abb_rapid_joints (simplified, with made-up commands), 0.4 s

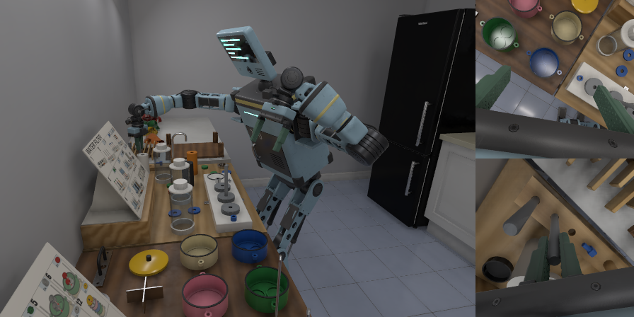R joints 118 60 -102 65 -85 82 -121, 559 -532 135, 1 -1 -100, -82 -58 0, 14. L joints 98 79 -31 127 -85 108 -136, 395 393 381, 44 -1 -90, 0 -100 1, 110. Torso joints 424. Base. Camera 959 1128 654, -50 -80 -33, -85 53 1
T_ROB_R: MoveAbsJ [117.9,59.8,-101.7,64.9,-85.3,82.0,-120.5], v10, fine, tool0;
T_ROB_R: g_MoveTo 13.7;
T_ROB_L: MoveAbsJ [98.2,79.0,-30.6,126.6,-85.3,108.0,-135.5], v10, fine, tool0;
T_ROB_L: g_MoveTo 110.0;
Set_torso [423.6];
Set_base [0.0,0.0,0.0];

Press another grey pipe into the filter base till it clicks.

T_ROB_R: MoveAbsJ [124.8,60.8,-102.2,67.8,-84.8,88.4,-118.7], v150, fine, tool0;
T_ROB_R: g_MoveTo 6.7;
T_ROB_L: MoveAbsJ [97.8,79.3,-30.7,126.8,-85.4,107.6,-135.6], v10, fine, tool0;
Set_torso [425.1];
